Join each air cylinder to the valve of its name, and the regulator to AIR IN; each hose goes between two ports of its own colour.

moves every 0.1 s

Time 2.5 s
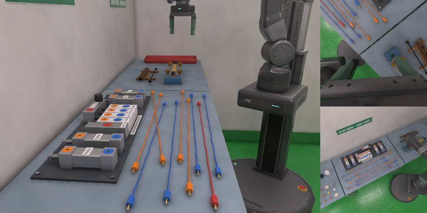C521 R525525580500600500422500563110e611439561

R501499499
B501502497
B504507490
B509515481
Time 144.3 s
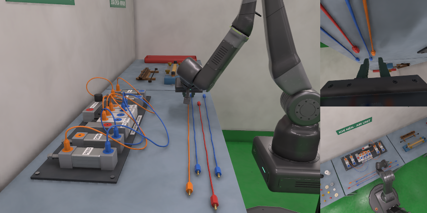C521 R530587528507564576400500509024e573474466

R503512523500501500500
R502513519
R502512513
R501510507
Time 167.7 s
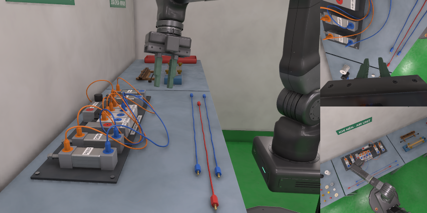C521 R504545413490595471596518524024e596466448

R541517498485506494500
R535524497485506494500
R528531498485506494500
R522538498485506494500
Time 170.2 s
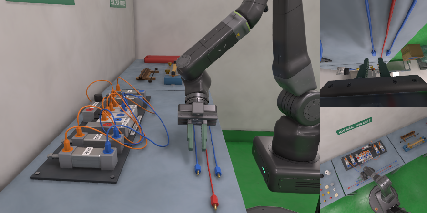C521 R524587405494564424600500492024e580471451

R499513477
R500513482
R500512488
R500510493
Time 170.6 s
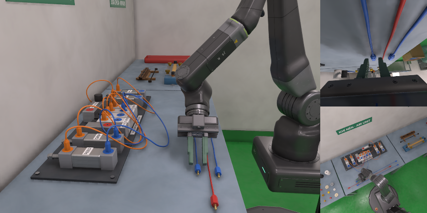C521 R523593397494565424600500492024e574473447

R500507496
R501503499
hold
hold
R501500500500500499476
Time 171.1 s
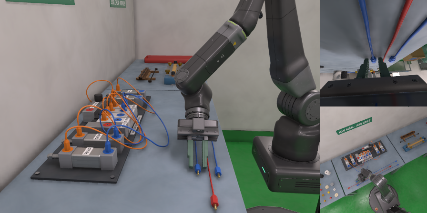C521 R523595397494564424600500492024e572474446

hold
R500499501
R500499501
hold
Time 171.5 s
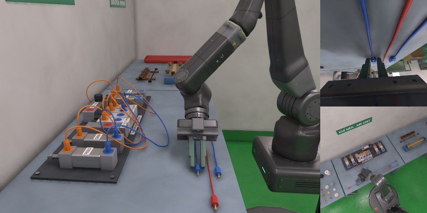C521 R523595397494565424600499492014e572474446

hold
hold
hold
R501491503501500501500
R500480506503499501500
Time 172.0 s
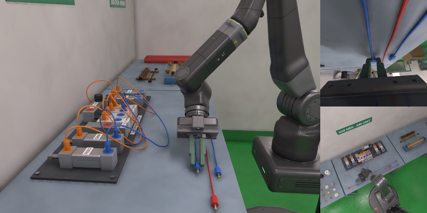C521 R523593397494565424600500492014e574473446

R498468511507498501500
R494460515511498502500
R490456518514498502500
R486455519516497502500
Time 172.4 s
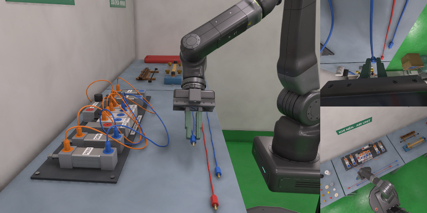C521 R520575405495578437600504496014e591467449

R483455520518496502500
R481456522519496503500
R479459524518496503500
R477463525518496502500
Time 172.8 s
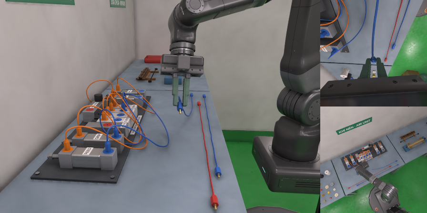C521 R511556415495592461600508504014e599466451

R475469528519496502500
R472474531519496503500
R469479534518496503500
R467484536519496502500
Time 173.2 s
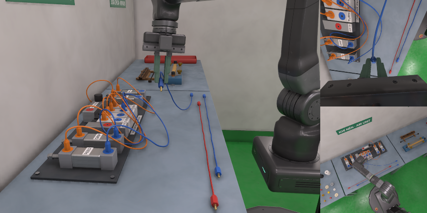C521 R498544429493599487599509512014e593467449

R465489539519496502500
R462494541519496503500
R461496543519496503500
R461497542519495503500
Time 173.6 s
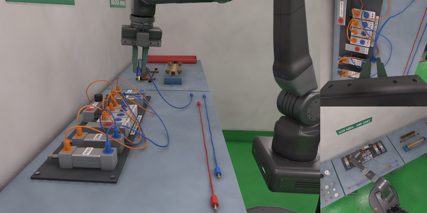C521 R483542445490599512598508519014e580471446

R461497542518495503500
R463499541518496503500
R469508533519496503500
R477519523519496503500
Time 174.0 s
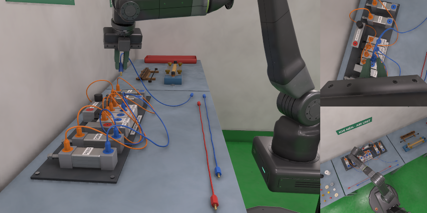C521 R467542462484591538596505527014e567477445

R488533511519495503500
R496543503518495502500
R500547499513497502500
R502546498508498501500
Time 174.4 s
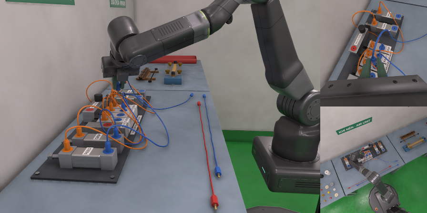C521 R463561464478577560594500534014e560481441

R503541499
R503534499
R502523500
R502514500
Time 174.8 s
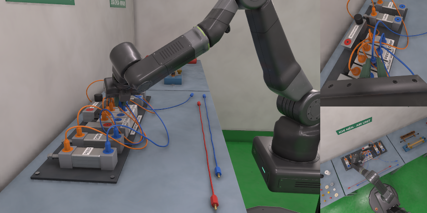C521 R464575464478576561594500534014e556485439

R502506500
hold
hold
R501502500
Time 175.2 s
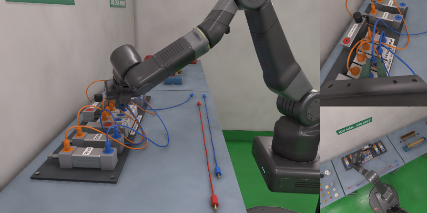C521 R464576463478576561594500534014e555485439

R501505500
R501507500
R501507500
R501504500
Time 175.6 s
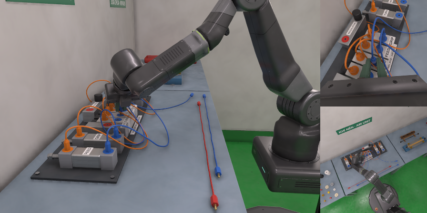C521 R464578463478576561594500534014e554486438

hold
R501502501500500500500
hold
hold
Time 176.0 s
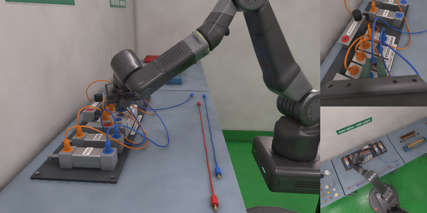C521 R464579463478576561594500534014e554486438

R501506501499500500500
R501511501498500499500
R501514501497500499500
R501516502497500499500
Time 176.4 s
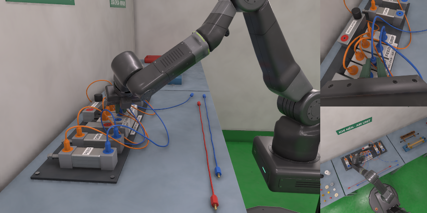C521 R464580463477576561594501534014e553487438

R500519502497500498500
R500520502
R500518502497500498500
hold
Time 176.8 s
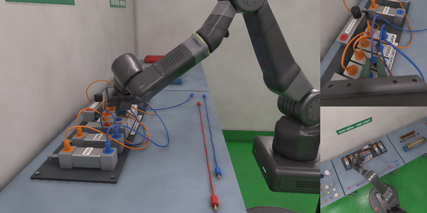C521 R464581463477576561594501534014e552488438

hold
R500516502
R501511502498500498500
R501505501499500499500
R501500501
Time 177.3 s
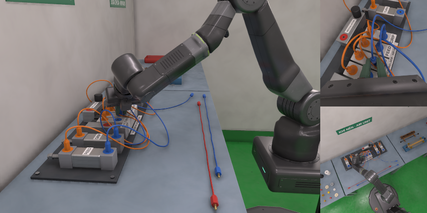C521 R464581463477576561594500534014e553487438

R501496501500500499500
R501495501
hold
R501495500501500501500
hold
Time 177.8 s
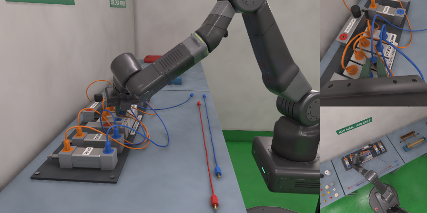C521 R464581463478577560594500534014e553487438

hold
R501495500501500501510
hold
hold
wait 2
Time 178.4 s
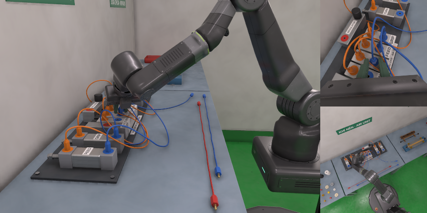C521 R464580463477576561594501534024e554487438

hold
R501501500
R502495498
R503487496500499499500
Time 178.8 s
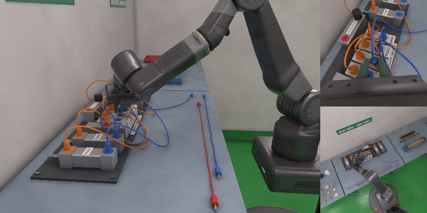C521 R464578462478576561594500535024e554486438

R504475493500497496500
R505465490500494493500
R505459491500491490500
R504458493500488488500
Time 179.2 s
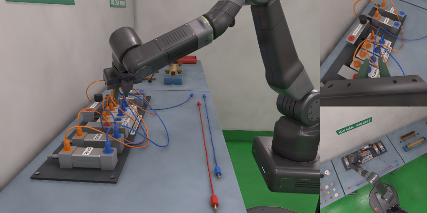C521 R466563458480578559589489545024e560482438

R504458496500487486500
R505459499500487486500
R508464505500487486500
R512470511500487486500
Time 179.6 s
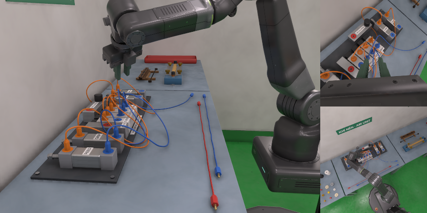C521 R468546459486582555573471562024e564479440

R516478517500487486500
R520486524500487486500
R524493530500487486500
R527499535500488486500
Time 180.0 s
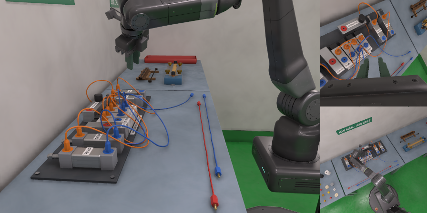C521 R476541468492584553554459573024e570475445

R528501536500488486500
R528501537501487486500
R529501537501487486500
R529501537500487486500
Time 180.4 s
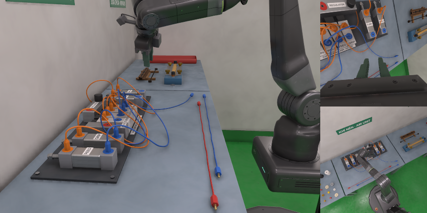C521 R490542487501585553526449582024e577472451

R528501537500487486500
R528501537500487486500
R528500537500487486500
R529500537501487486500
